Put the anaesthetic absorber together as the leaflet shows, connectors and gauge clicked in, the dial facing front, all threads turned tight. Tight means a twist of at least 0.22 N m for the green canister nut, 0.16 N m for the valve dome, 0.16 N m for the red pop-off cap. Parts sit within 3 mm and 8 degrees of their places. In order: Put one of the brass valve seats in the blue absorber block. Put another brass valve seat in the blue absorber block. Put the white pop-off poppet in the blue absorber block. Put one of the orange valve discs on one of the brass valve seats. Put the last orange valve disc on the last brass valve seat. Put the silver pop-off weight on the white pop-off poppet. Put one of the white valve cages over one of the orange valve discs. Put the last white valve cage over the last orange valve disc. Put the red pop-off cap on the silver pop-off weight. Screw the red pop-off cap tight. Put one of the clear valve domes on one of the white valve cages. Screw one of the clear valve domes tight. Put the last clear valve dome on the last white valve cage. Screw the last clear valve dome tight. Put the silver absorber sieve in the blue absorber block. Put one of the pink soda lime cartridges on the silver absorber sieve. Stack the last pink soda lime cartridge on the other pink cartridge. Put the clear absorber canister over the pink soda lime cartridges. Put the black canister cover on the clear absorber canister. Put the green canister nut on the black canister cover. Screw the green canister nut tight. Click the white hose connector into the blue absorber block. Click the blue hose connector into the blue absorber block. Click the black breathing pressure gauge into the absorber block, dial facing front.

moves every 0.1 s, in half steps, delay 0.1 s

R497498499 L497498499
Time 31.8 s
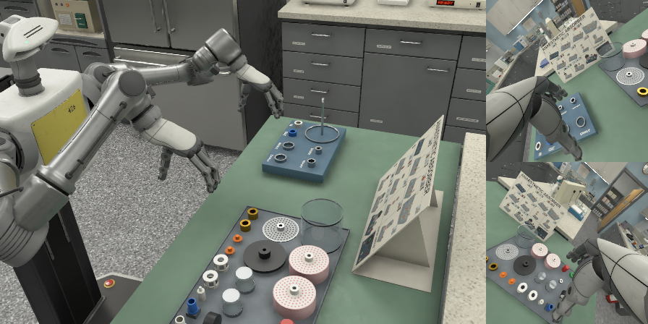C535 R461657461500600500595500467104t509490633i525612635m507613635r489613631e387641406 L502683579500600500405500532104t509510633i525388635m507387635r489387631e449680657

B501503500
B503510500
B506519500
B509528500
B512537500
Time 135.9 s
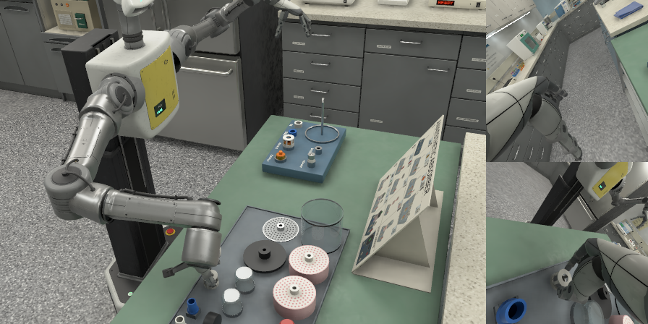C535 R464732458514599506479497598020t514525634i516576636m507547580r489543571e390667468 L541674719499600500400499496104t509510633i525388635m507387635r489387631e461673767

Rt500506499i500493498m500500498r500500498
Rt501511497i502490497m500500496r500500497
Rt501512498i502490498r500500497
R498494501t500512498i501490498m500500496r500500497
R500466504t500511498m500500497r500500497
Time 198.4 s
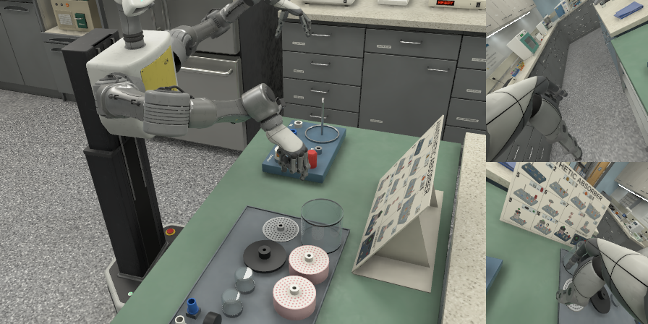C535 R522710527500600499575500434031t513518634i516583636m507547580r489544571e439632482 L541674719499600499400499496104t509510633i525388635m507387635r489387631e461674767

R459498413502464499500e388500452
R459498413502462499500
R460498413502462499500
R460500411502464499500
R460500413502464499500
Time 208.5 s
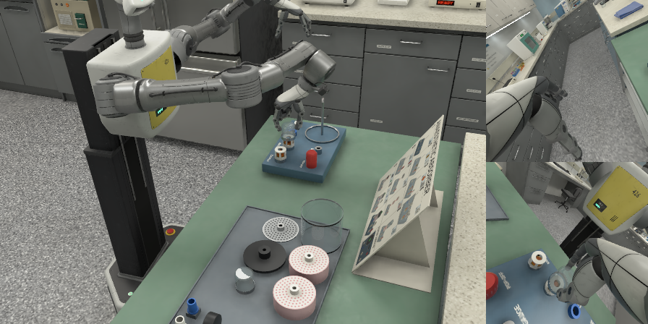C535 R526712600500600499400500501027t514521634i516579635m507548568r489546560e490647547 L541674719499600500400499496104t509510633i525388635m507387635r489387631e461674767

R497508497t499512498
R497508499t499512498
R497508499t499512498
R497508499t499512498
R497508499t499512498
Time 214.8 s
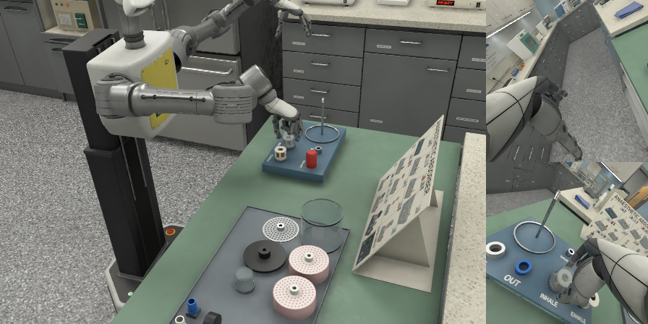C535 R526721600499600499598500478032t513518634i516583635m507548568r489546560e481647522 L541674719499600499400499496104t509510633i525388635m507387635r489387631e461674767

R497498499502394499500m500499503r500499503
R497498499503394501500i500501500m500499506r500499505e456484434
R497498497504394500500m500499506r500498505
R497496497504404500500m500500505r500499504e478442485
R499494498504428500500m500500503r500499503
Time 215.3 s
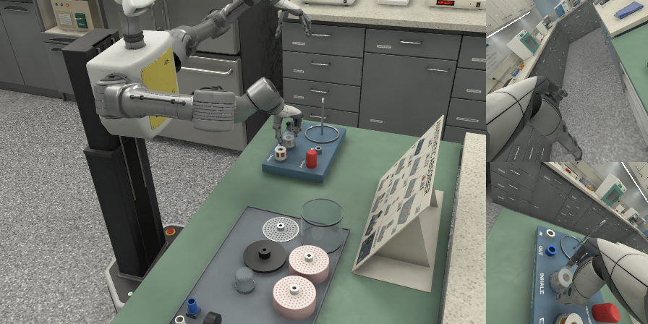C535 R526721600499600498573502569032t513518634i516584635m507547574r489544566e472639508 L541674719499600500400499496104t509510633i525388635m507387635r489387631e461674767

R500494500504448500500i500499500m500500502
R497498499503456501500m500500503r500499503
R501498497500458500500m500500503r500499503e510442548
R503496497499456498500m500500503e508508509
R496496502500446500500e512590471
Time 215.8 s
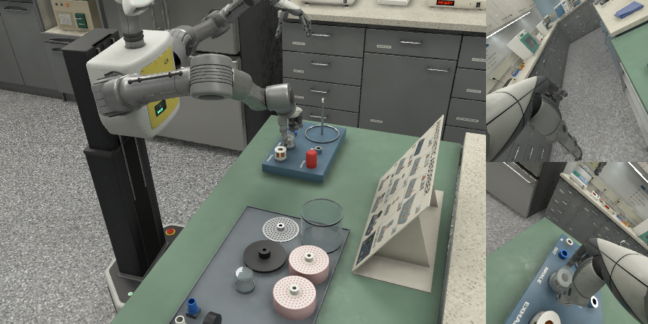C535 R527721600500600499535501594032t513517634i516583635m507547578r489543570e473627515 L541674719499600499400499496104t509510633i525388635m507387635r489387631e461674767

R495498498501440502500m500500501r500500501e511622465
R496498495500434500500m500500501
R496498500498418501500
R496498502498402501500e543572560
R496500500499396503500
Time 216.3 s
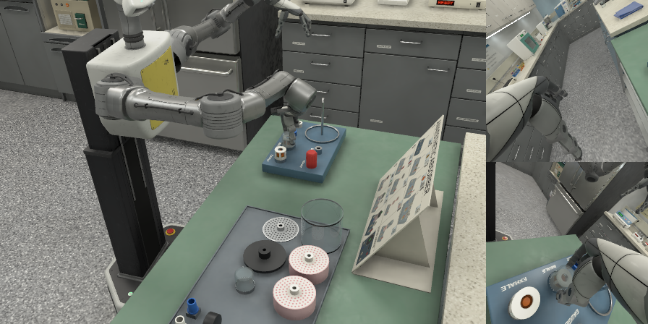C535 R526721600501600500464501593032t513517634i516584635m507547580r489543571e479652517 L541674719500600500400500496104t509510633i525388635m507387635r489387631e461674767

R497500499499404503500e545534590
R497500497499444503500
R497498497498482501500
hold
hold
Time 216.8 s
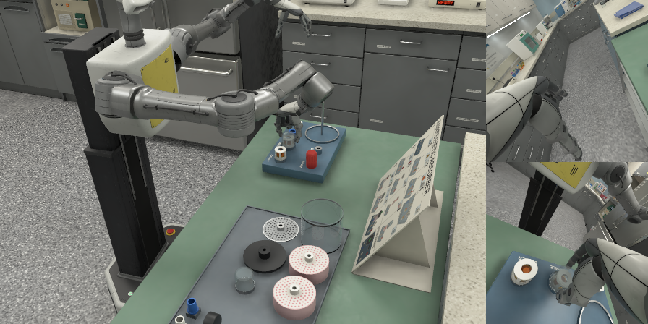C535 R526721600500600501427499568032t513517634i516583635m507547580r489543571e485656527 L541674719499600500400499496104t509510633i525388635m507387635r489387631e461674767

hold
hold
R497498497
hold
hold
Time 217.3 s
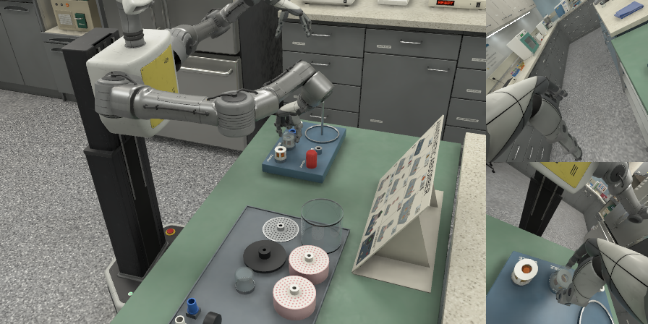C535 R526721600500600500427500568032t513517634i516583635m507547580r489543571e485656527 L541674719499600500400499496104t509510633i525388635m507387635r489387631e461674767

hold
R497500499
hold
Rt500503500i500496500
Rt501504500i500495500
Rt501504500i500495500
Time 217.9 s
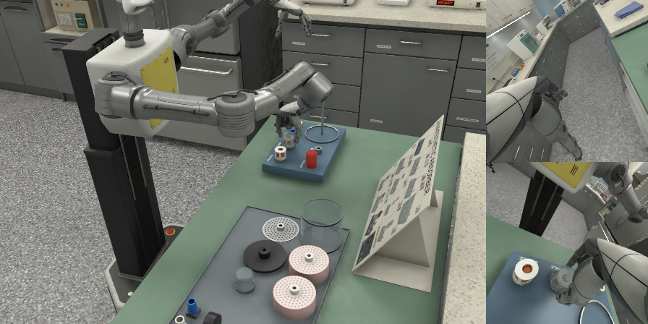C535 R526721600500600500427500568030t513519634i516582636m507547580r489543571e485656527 L541674719499600500400499496104t509510633i525388635m507387635r489387631e461674767

Rt501504500i500500499
Rt500502500i500496500
Rt500506499i501492499m500500498r500501498
Rt500510498i501487498m500500496r500500497
Rt500510498r500500497
R497498499499528498500t500511498i501487497m500500497r500500497
R497498499497570499500t500511498i501487498m500500497r500500497e474484444
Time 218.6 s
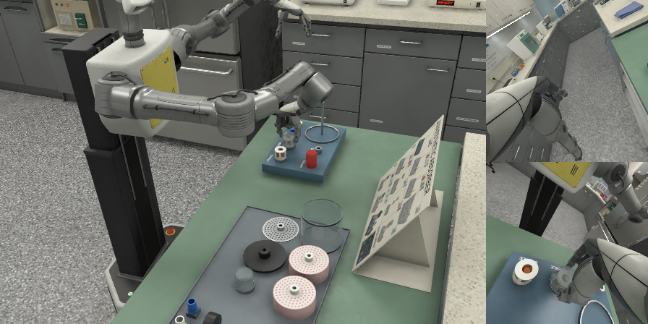C535 R526721600500600500429500570026t514521634i516580635m507547576r489543568e484656525 L541674719499600500400499496104t509510633i525388635m507387635r489387631e461674767

R498498496500598500500t500512498m500500497r500500497
R498498496502606499500t500512498m500500497r500501497e459450430
R498498496502594499500t500511498m500500497r500501497
R499498498502574499500t500510499i502487498m500500497r500501497
R499498498501564497500t500510499m500500497r500501497e482414499
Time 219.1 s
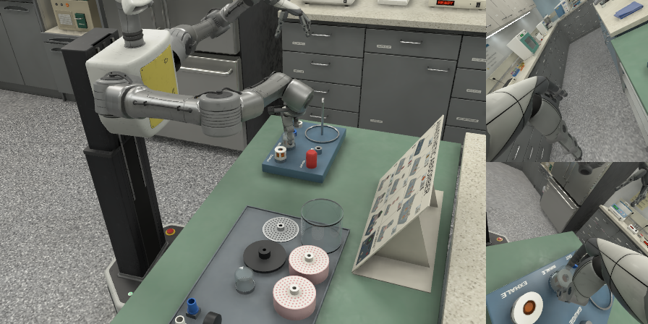C535 R526721600499600498506502600026t514522634i516580635m507547572r489545563e475642511 L541674719499600500400499496104t509510633i525388635m507387635r489387631e461674767

R498498496501560497500t500511498m500501497
R497498497502556499500t500511498r500501499e490468496
R495498498502554499500t500511498r500501499e489550463
R496500495502556499500t501512498m500501499e490588456
R497500497501564497500t501511498
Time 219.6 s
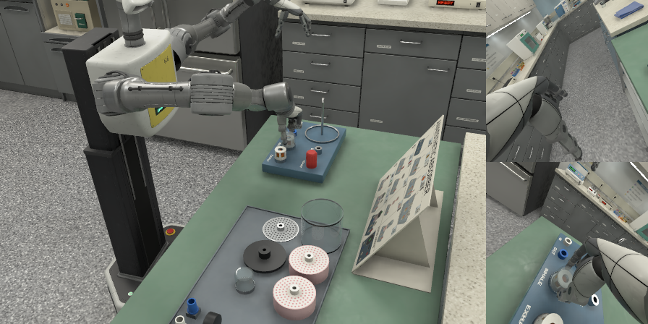C535 R526721600499600499557501582027t514521634i517580636m507548568r489546560e471641507 L541674719499600499400499496104t509510633i525388635m507387635r489387631e461674767

R497498497499582498500t500511498
R497498499499598498500t500510498
R497500499499606498500t500510498e536542548
R497498499500608500500t500510498
R497498499498608501500t500510498e550514585
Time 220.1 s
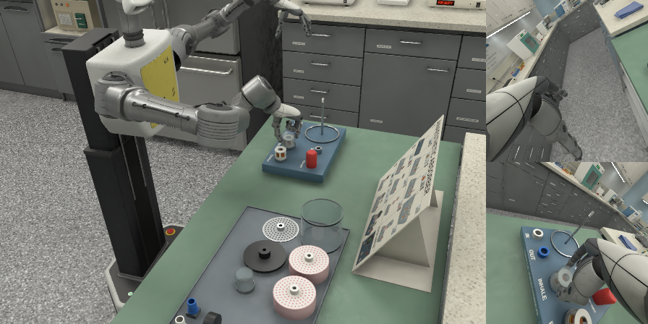C535 R526721600499600501599501512027t514522634i517581636m507549567r489546560e477655513 L541674719499600500400499496104t509510633i525388635m507387635r489387631e461674767

R497500499496608500500t500510498
R497500499496606500500t501511499e545488600
R495498498496592502500t501511499e536448594
R495498498496554502500t501511498e520454561
Rt501511498
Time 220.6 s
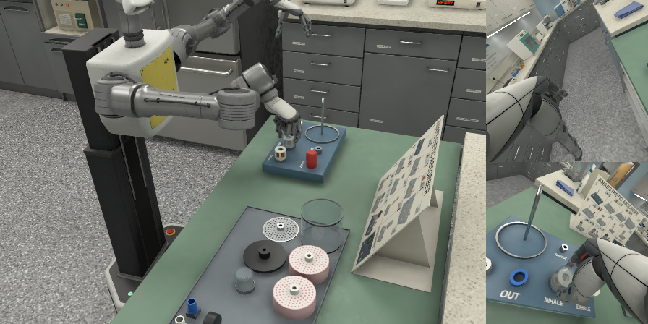C535 R526721600500600501570501429027t514521634i517580636m507549567r489546560e487650534 L541674719499600500400499496104t509510633i525388635m507387635r489387631e461674767

hold
hold
Rt500507499i500492499
R495498498498498501500t500502500i500498500
R497498497500496500500t500499500i500501500
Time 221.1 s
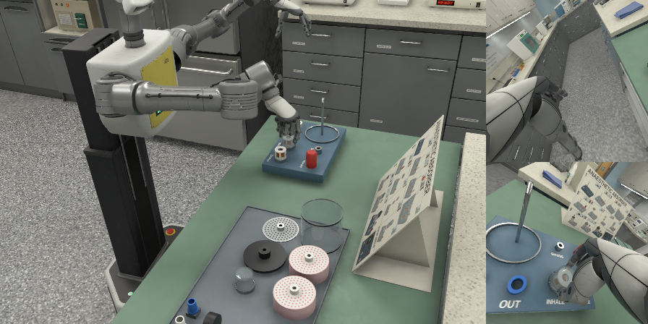C535 R526721600500600500568500427027t514521634i517580636m507549567r489546560e487649535 L541674719499600500400499496104t509510633i525388635m507387635r489387631e461674767

R497498497500488500500
R497498497500454500500t500499500i500501500
R497498499500416500500t500499500e475486437
R497498497502398499500t499498500i500502500
R497498497502394499500e457492410
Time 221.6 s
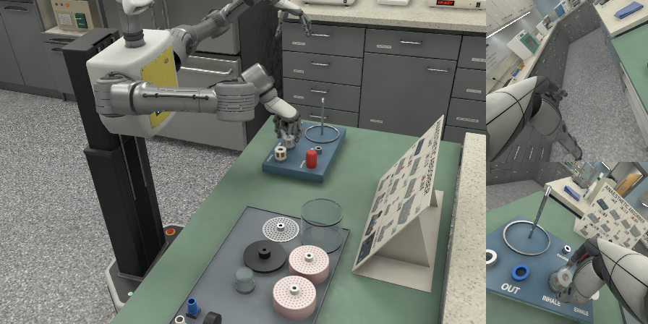C535 R526721600499600499593500463031t513519634i517583636m507549567r489546560e482647523 L541674719499600499400499496104t509510633i525388635m507387635r489387631e461674767

R497498497502394499500m500499503r500499503
R497498499502394499500m500499506r500498505e456484432
R497500499504394500500m500498507r500498506
R497498499504400500500m500499507r500499506e475446478
R498494496504424500500m500500505r500499505
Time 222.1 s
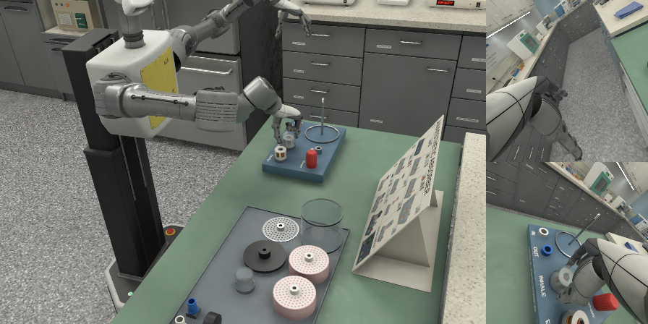C535 R526722600499600498581502558032t513518634i517584636m507547574r489544566e472639509 L541674719499600500400499496104t509510633i525388635m507387635r489387631e461674767

R499494498504450500500m500500504
R497498499503460501500m500500503r500500503
R499498498500462500500e508430549
R501496497500466500500e509438553
R501496497499462498500e509492520
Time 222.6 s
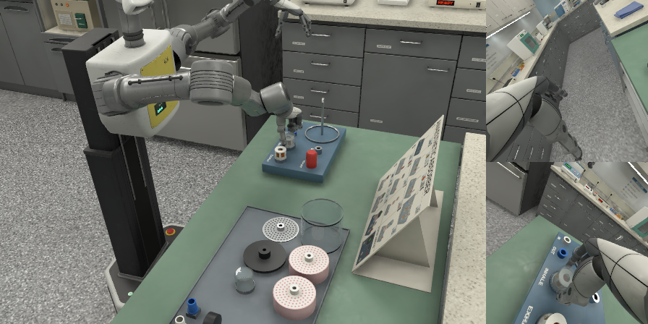C535 R526721600499600499546501589032t513518634i517584636m507547579r489544571e473622518 L541674719499600500400499496104t509510633i525388635m507387635r489387631e461674767

R498498501499452498500e509578470
R493498499501442502500e511628454
R495498493501438502500
R497498497500424500500
R496498502498408501500m500500501
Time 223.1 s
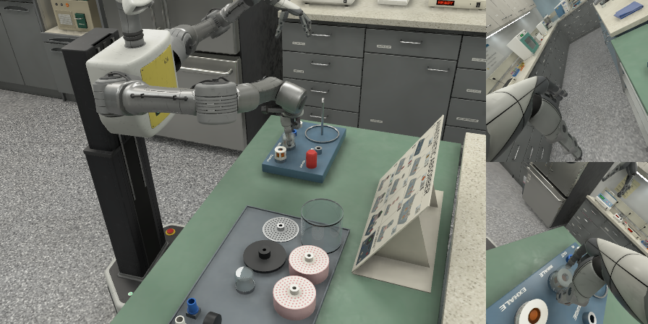C535 R526721600501600500497500600032t513517634i517585636m507547580r489544571e476646513 L541674718499600500400499496104t509510633i525388635m507387635r489387631e461674767

R496498502498398501500e547562575
R497500499499398503500
R497500497499430503500
R497500497496472502500e518504538
hold
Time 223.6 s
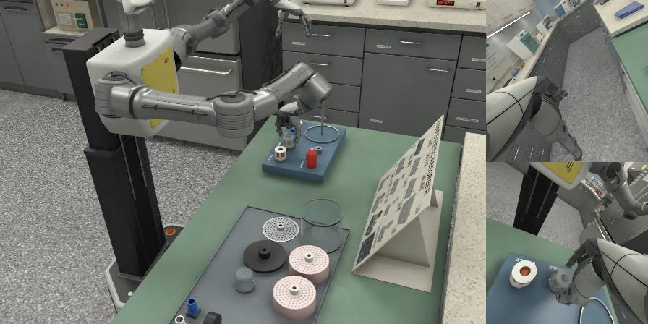C535 R526721600500600501428499569032t513518634i517584636m507547580r489544571e485655527 L541674719499600500400499496104t509510633i525388635m507387635r489387631e461674767

hold
R497498499500500500500
R497498499
Rt500503500i499497500
Rt501505500i500494500
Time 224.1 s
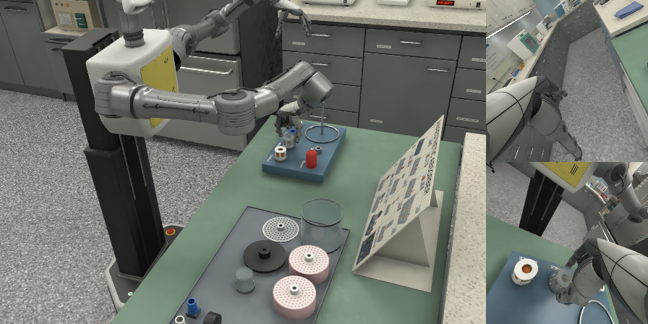C535 R526721600500600500427500568032t513518634i517584636m507547580r489544571e485655528 L541674719499600500400499496104t509510633i525388635m507387635r489387631e461674767

hold
Rt500500499i500497500
Rt500504499i500495499m500500499
Rt501508499i501490498m500500497r500500497
Rt501512498i502487497m500500496
Rt500511499i501488498r500500497
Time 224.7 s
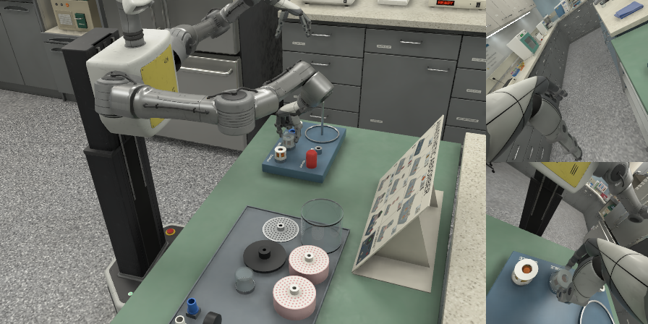C535 R526721600500600500427500569027t514521634i517580635m507547578r489544569e485655528 L541674719499600500400499496104t509510633i525388635m507387635r489387631e461674767

R497498499500516500500t501512498i501488498m500500497r500500497
R497498499500558500500t501511498m500500497r500500497
R499498498499592498500t501512498m500500497r500500497e465472428
R498498496499604498500t501512498m500500497r500501497e459448429
R498498496502598499500t501511499m500500497r500501497
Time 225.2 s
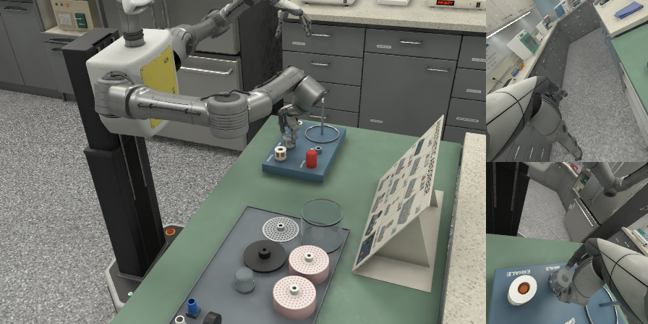C535 R526721600500600498478502597026t514522634i517580635m507547573r489544564e478649515 L541674719500600500400499496104t509510633i525388635m507387635r489387631e461674767

R497498499504578498500t501511499i501487498m500500497r500501497e473432472
R497498499502562499500t500511499m500500497r500501497
R499500498501558497500t501511498m500501497e491402525
R498500496501554497500t501512498i501488498r500501499e492408532
R495498498502548499500t501512498m500501498e493480499
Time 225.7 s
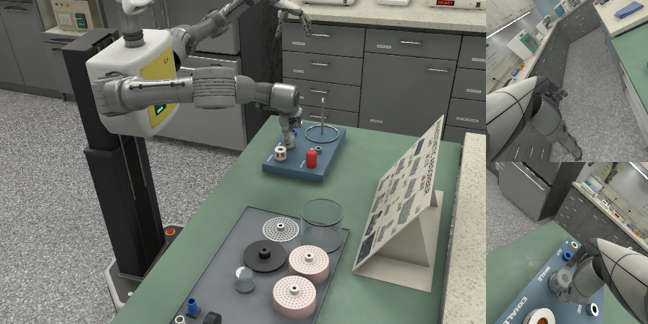C535 R526721600500600499539501592027t514521634i517580636m507548569r489546561e473626516 L541674719500600500400499496104t509510633i525388635m507387635r489387631e461674767

R495500498502544499500t501511498m500501499
R497500497502544499500t501511498
R497498497500548500500t501512498
R496500500499566498500t500510498
R497500499499590498500t500510498e515570504
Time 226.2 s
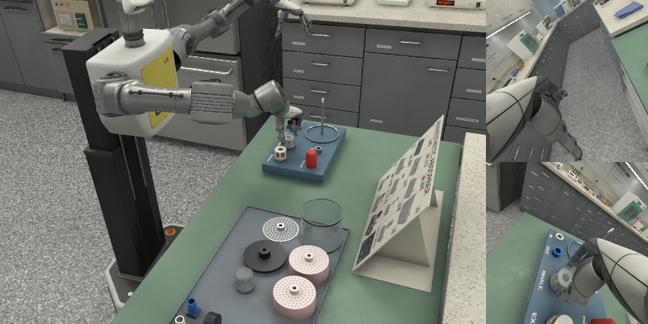C535 R526721600499600499578501563027t514522634i516581636m507549568r489546561e472642507 L541674719499600500400499496104t509510633i525388635m507387635r489387631e461674767

R497498499499604498500t500510498
R497500499499606498500t500510498e542530563
R497500499497606499500t500510498
R497498499498606501500t500510498e548512592
R497498499498608501500t500510499
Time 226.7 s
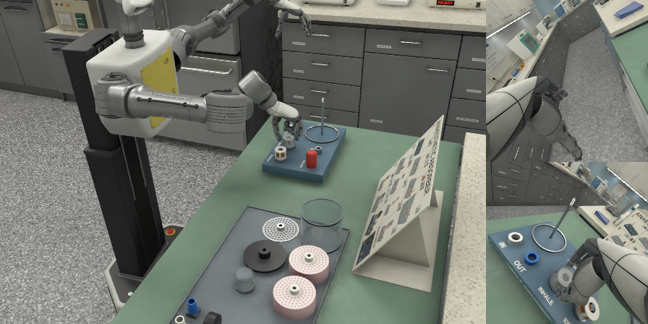C535 R526721600499600502595501469027t514522634i517580636m507549568r489546561e482650522 L541674719499600500400499496104t509510633i525388635m507387635r489387631e461674767

R497500499496604500500t500510499e540508598
R496498500494570501500t501511498e526494571
R496498500496528502500t501512498
Rt501511498
Rt501511498
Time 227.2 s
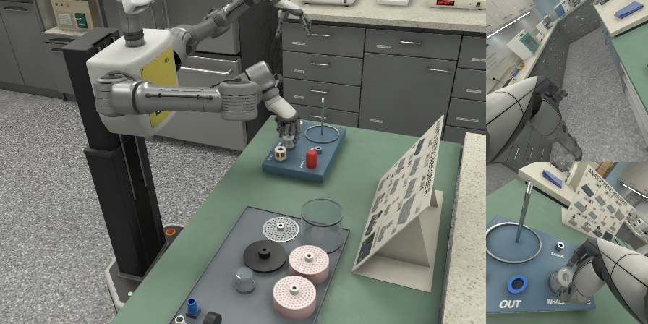C535 R526721600500600501568501426027t514522634i517580636m507549568r489546561e487650535 L541674719499600500400499496104t509510633i525388635m507387635r489387631e461674767

Rt501509498i501489498
Rt500504499i500495499
R497498499500498500500t500499500i500501500
R497498499500496500500
R497498497500492500500t500499500
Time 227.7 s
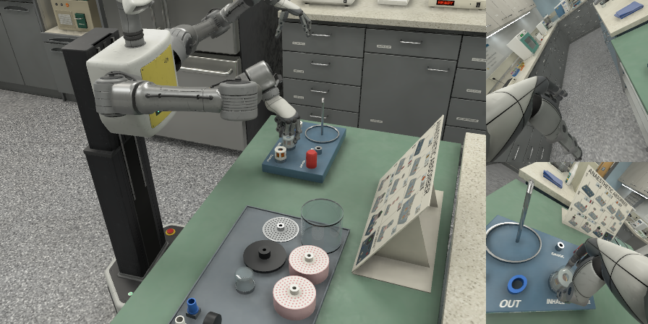C535 R526721600500600501569501427029t514520634i517582636m507549568r489546561e487650535 L541674719499600500400499496104t509510633i525388635m507387635r489387631e461674767

R497498499500462500500t500499500i500501500
R497500499500422500500t500498500i500502500e477482442
R497498497501400497500t499498500i500502500
R497496497502396499500
R497496497502394499500m500499505r500498504e455490419
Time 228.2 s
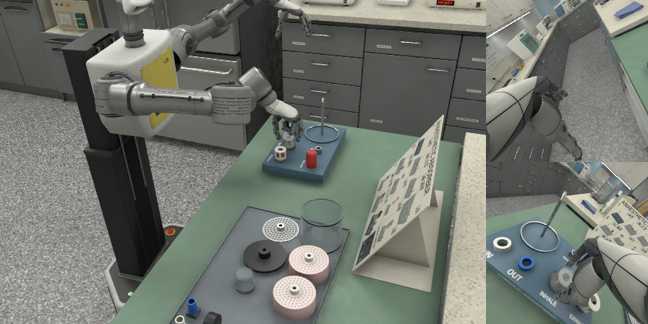C535 R526721600499600499599501488033t513518634i516584636m507549568r489546561e480647519 L541674719500600500400499496104t509510633i525388635m507387635r489387631e461674767

R497498497502394499500m500499506r500497507
R497496499504394498500m500500506r500497507e460476443
R497496499504396500500m500500507r500499506
R498496496504418500500i500499500
R501496497504446500500m500499505r500501503
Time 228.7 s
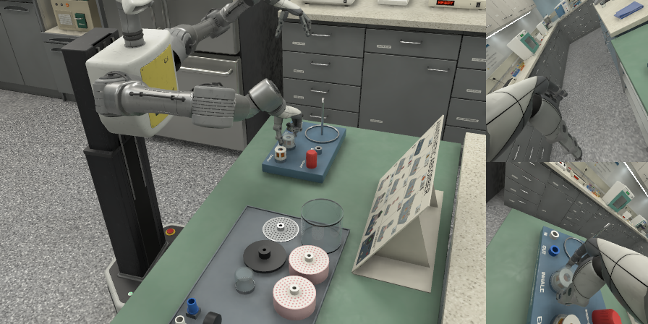C535 R526722600500600499569501573032t513518634i516584636m507548577r489543570e472637509 L541674719500600500400499496104t509510633i525388635m507387635r489387631e461674767

R500496500503460501500e504440531
R497496499502464499500e507428547
R498496496502466499500e508428555
R501496497500466500500e509466537
R500498500499456498500e510550487
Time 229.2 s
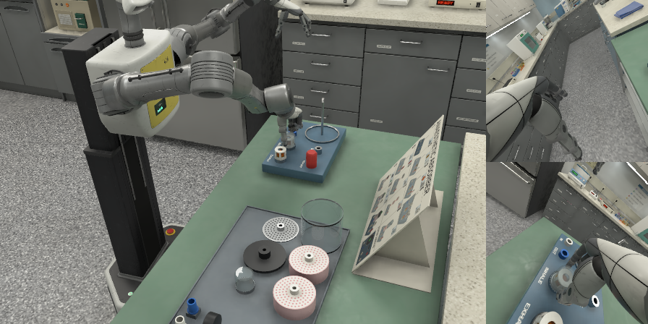C535 R527721600500600500539500592032t513517634i516583636m507547580r489544571e473622518 L541674719500600500400500496104t509510633i525388635m507387635r489387631e461674767

R494500501498446501500e512620456
R494498496499442503500
R496498495500432500500t500501500
R496498500500414500500
R496498500498400501500e545572565
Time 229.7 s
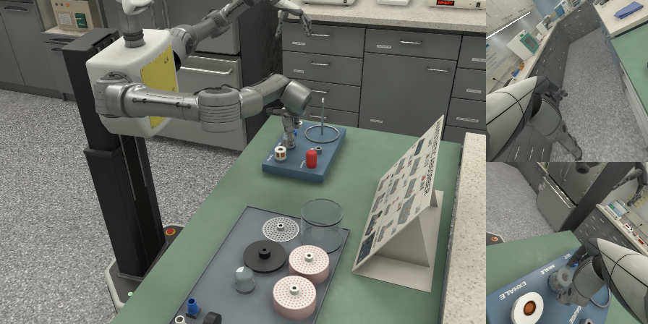C535 R526721600501600500478500597032t513518634i516584636m507547580r489544571e478649514 L541674719500600500400500496104t509510633i525388635m507387635r489387631e461674767

R497500499499394503500
R497500499499414503500e540530583
R497500497498456501500
hold
hold
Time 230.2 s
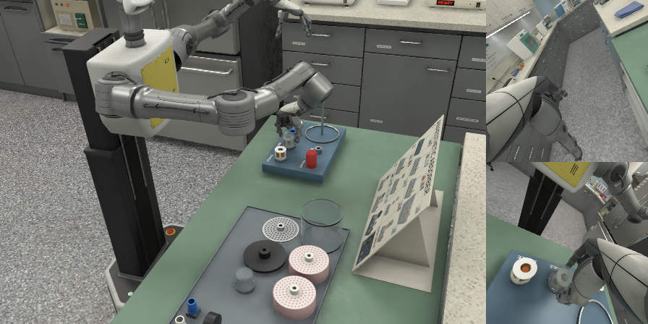C535 R526721600501600501427500568031t513518634i516583636m507547580r489544571e485655527 L541674719499600500400499496104t509510633i525388635m507387635r489387631e461674767

hold
R497498499498500501500
Rt500501500i500498500
Rt501504500i500495500
Ri500494500
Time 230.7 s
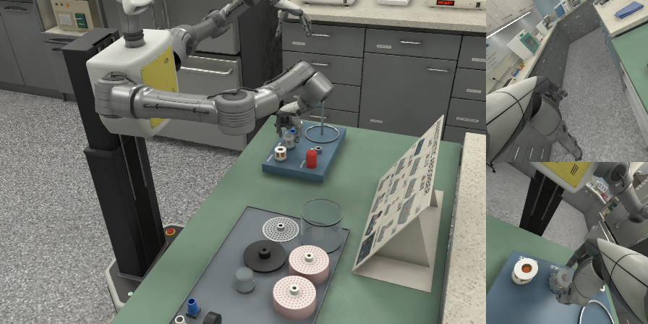C535 R526721600500600500427500568030t513519634i516582636m507547580r489544571e485655528 L541674719499600500400499496104t509510633i525388635m507387635r489387631e461674767

Rt501504500i500494500
Rt500502500i500496499
R497500499t500507499i501492498m500500498r500500498
R497500499500506500500t500511498i501488497m500500496r500500497
R497498499500540500500t500511498r500500497
R499498498500582500500t500512498i501488498m500500497r500500497e470480435
